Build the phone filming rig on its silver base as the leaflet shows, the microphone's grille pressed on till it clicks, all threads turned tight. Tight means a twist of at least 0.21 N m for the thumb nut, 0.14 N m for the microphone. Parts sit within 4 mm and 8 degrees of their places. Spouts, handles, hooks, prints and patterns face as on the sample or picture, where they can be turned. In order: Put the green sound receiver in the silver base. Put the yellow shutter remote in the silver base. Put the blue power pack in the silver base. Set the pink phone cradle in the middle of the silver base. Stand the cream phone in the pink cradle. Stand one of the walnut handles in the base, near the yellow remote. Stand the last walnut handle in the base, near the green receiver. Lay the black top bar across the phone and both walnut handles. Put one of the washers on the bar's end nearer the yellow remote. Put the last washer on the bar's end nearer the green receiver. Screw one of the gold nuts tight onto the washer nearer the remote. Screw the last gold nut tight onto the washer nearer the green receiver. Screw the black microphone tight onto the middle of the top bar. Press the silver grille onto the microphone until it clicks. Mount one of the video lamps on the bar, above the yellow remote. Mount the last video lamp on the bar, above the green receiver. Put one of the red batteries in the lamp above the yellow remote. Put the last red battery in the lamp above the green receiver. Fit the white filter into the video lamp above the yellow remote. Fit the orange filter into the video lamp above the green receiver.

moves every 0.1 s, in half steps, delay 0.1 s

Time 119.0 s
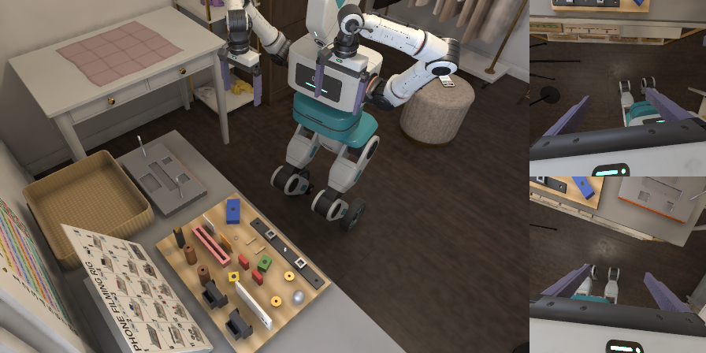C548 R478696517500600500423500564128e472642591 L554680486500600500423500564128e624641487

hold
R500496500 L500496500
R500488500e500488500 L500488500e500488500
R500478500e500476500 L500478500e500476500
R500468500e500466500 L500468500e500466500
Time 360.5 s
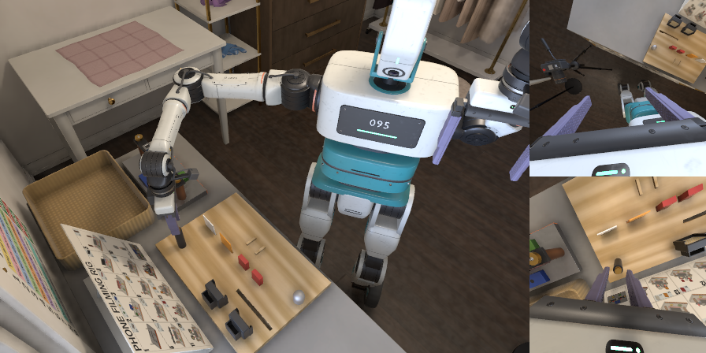C548 R431734407500600500518500402039e444659481 L600633372500600500405500531128e664593399

R501528501
R500528500
R500528500
R499526499
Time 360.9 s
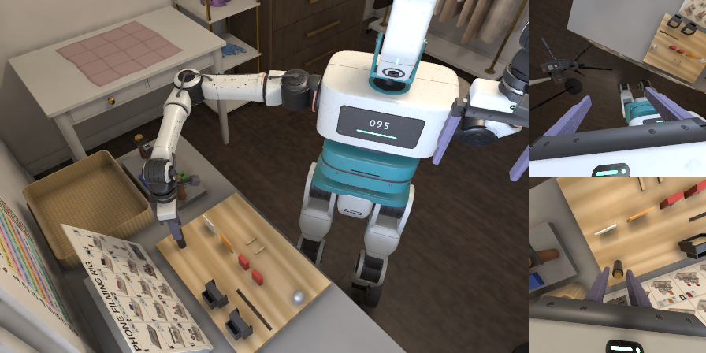C548 R432740407500600500518500402039e443660480 L600633372500600500405500531128e664593399

R500526500
R500524500
R500514500
hold
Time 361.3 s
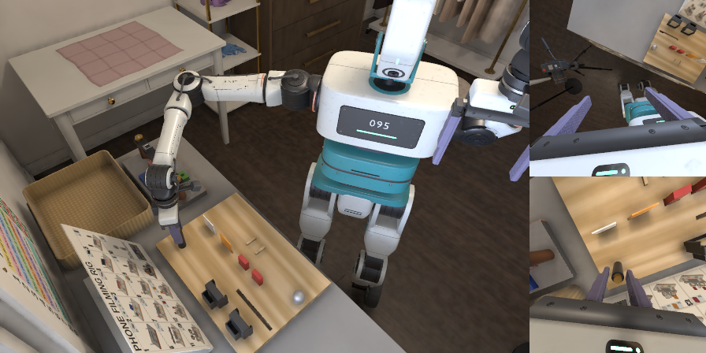C548 R431745407500600500517500402039e443661479 L600633372500600500405500531128e664593399

hold
R500500500500500500481
hold
hold
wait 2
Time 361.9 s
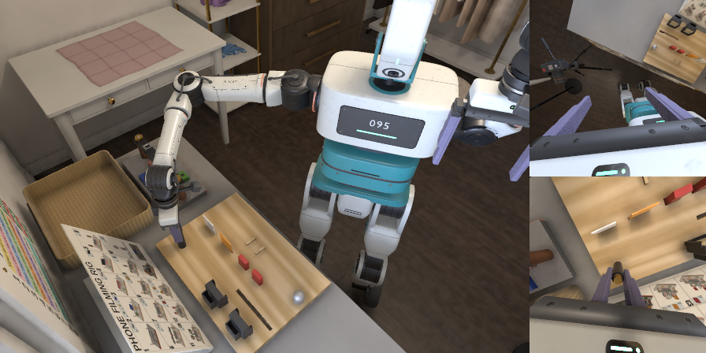C548 R431745407500600500517500402025e443661479 L600633372500600500405500531128e664593399

hold
R501498501500500500494
hold
R500500500
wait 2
R500488500
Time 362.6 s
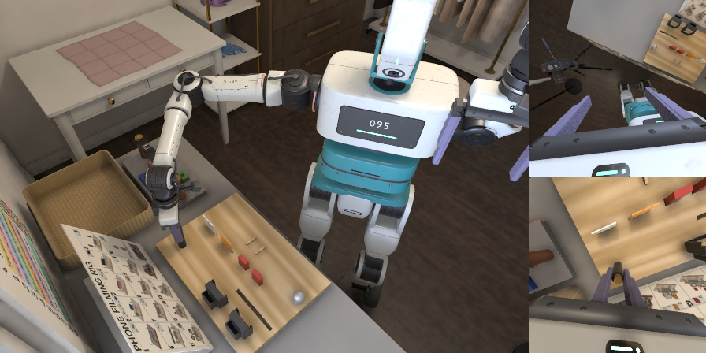C548 R432745407500600500517500402025e443661479 L600633372500600500405500531128e664593399

R500472500
R499456501
R497444506500496500500
R491434523501484499500
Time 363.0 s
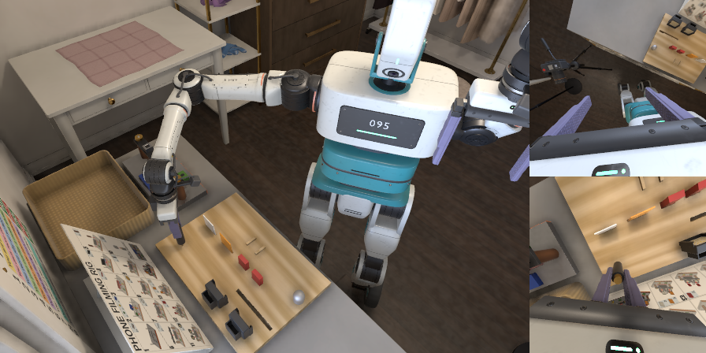C548 R431736407500600500519500402025e444659481 L600633372500600500405500531128e664593399

R485432537501472499500
R482446545500466500500
R481464549500464500500
R481476549500464500500
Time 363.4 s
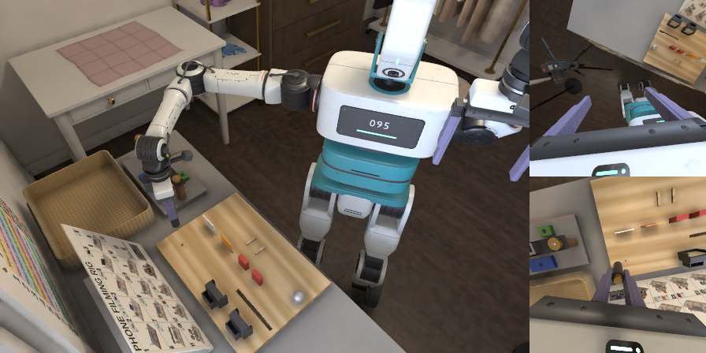C548 R428724417500600500542500409025e445657490 L600633372500600500405500531128e664593399

R481484549501464499500
R481486549501464499500
R480488551500464500500e515502538 Le499500499
R481488549500464500500
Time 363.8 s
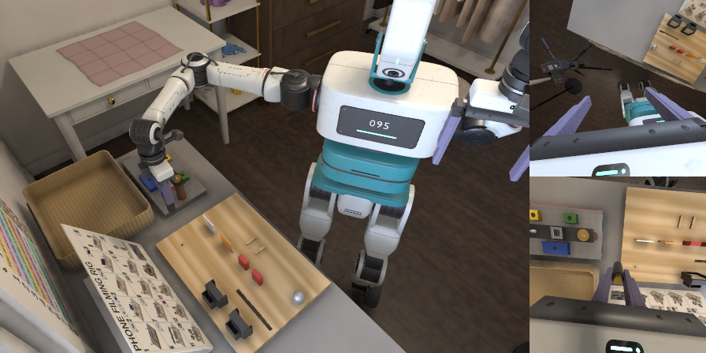C548 R423721428500600500565500424025e448656499 L600633372500600500405500531128e664593399

R481486549500464500500
R482486551501464501500
R481486549501462501500
R481486549500462500500
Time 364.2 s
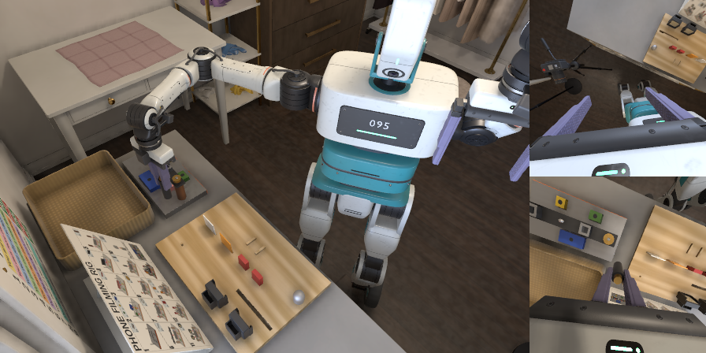C548 R419718439500600500584500445025e451655506 L600633372500600500405500531128e664593399

R481486549500464500500
R481486549500464500500
R481488549501464499500
R481488549501464499500
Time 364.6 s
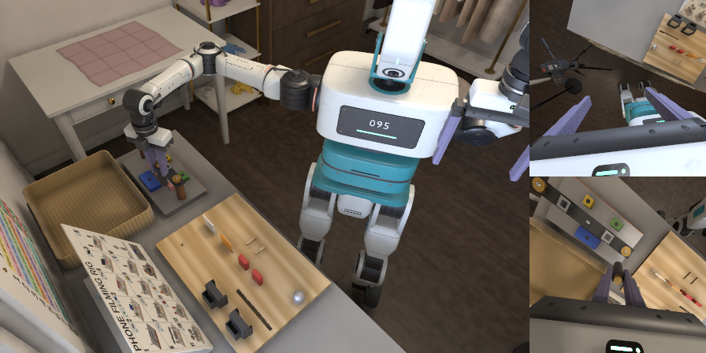C548 R415715450500600500595500470025e455655513 L600633372500600500405500531128e664593399

R481486549501464501500e515506524
R480486551501462501500
R481486549500462500500
R481486549500464500500
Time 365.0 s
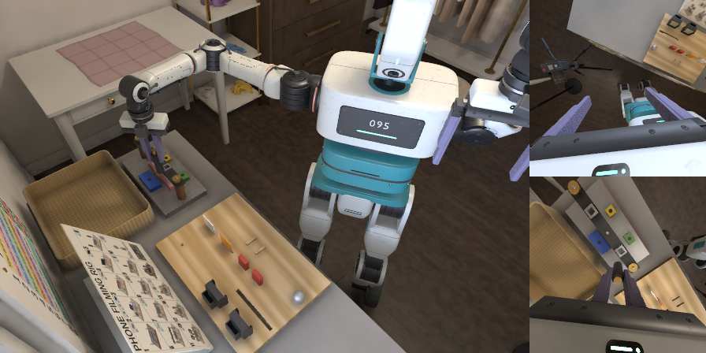C548 R410712460500600500600500498025e458655518 L600633372500600500405500531128e664593399

R481486549500464500500
R481486549500464500500
R482488551501464501500
R482494551501464501500e510504513
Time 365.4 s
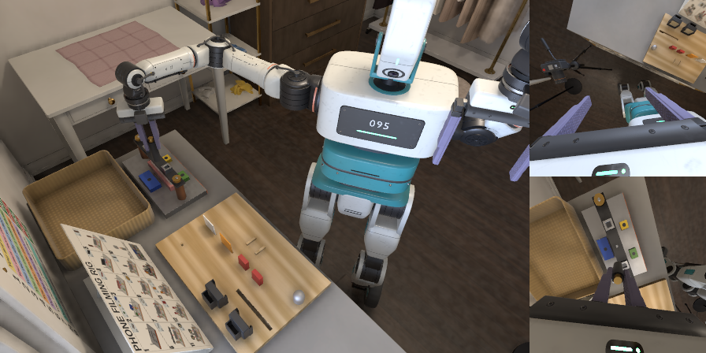C548 R406709472500600500597500525025e461655521 L600633372500600500405500531128e664593399

R481502546501464499500e510506510
R483518539501470499500e510502510
R488534531500478500500e508506511
R494538517500488500500e508506509
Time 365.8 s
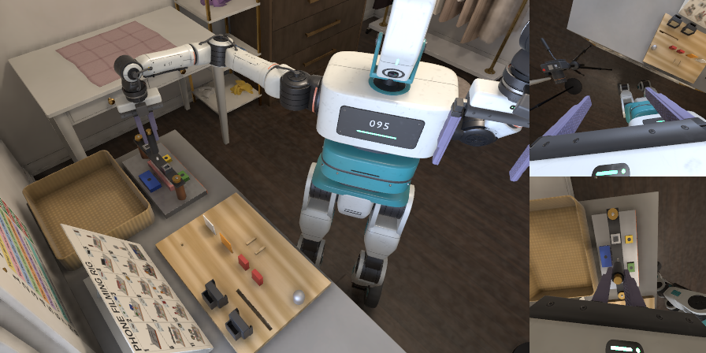C548 R403713480500600500588500547025e463656523 L600633372500600500405500531128e664593399

R497532506501496501500
R500518500501498501500
hold
hold
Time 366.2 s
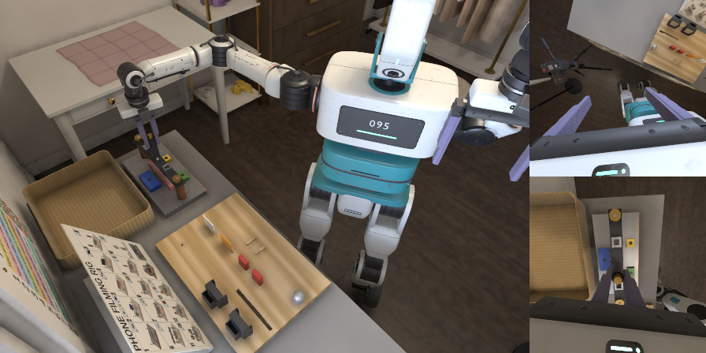C548 R402718481500600501587500549025e464656524 L600633372500600500405500531128e664593399

hold
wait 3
R500502500
R499506499
R499508499
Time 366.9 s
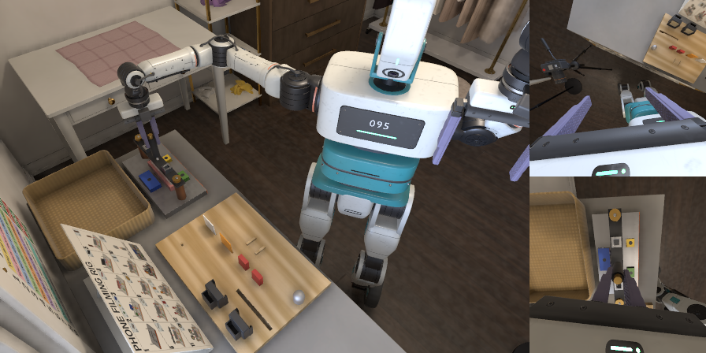C548 R402718481500600500587500549025e464656524 L600633372500600500405500531128e664593399

R499508499
R500510500
R501510501
R501510501
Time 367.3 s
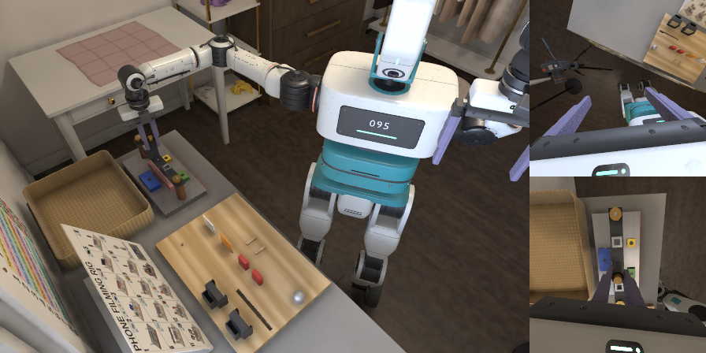C548 R402720481499600500587500549025e464656524 L600633372500600500405500531128e664593399

R501514501
R500516500
R499502501
R497492500
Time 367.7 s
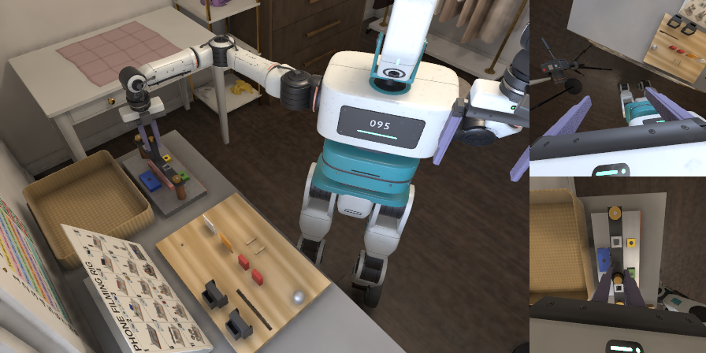C548 R402721481500600501587500549025e464656524 L599633372500600500405500531128e664593399

hold
hold
hold
hold
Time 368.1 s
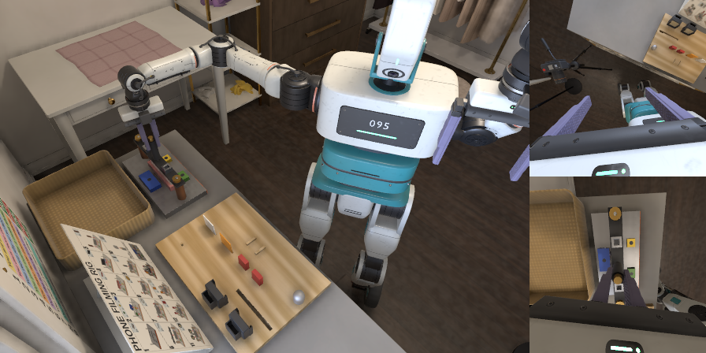C548 R402720481500600500587500549025e464656524 L600633372500600500405500531128e664593399

R500500500
hold
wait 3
R500498500
R500496500
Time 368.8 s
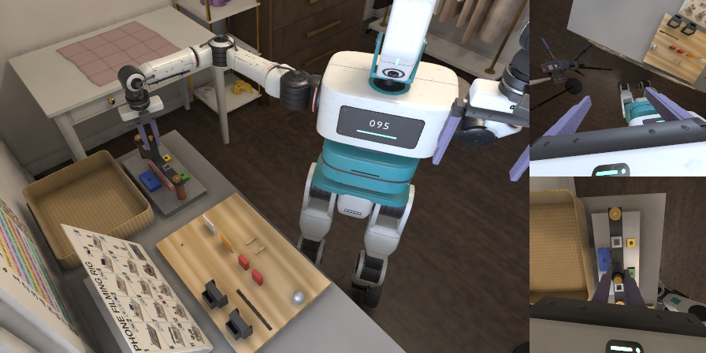C548 R402720481500600500587500549025e464656524 L600633372500600500405500531128e664593399

R501496499
R501500499
R501506499
R501512499
